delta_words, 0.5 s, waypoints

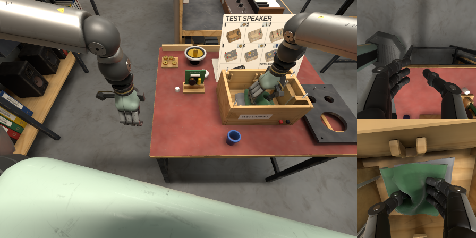R 362 541 439, -1 100 -8, -100 -1 0, 40, tips 0 -30 145, 23 28 146, 0 28 147, -23 28 147. L -162 494 322, -1 100 0, 7 0 100, 27, tips 0 23 145, 23 -21 147, 0 -22 147, -23 -21 147. Base. Camera 1404, 0 85 53, 100 0 0

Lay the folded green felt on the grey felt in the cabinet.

R left 5 close 16t500508500i500493501m500490500r500491500 L right 0t500500500i500501500m500500500r500500500 B500500500
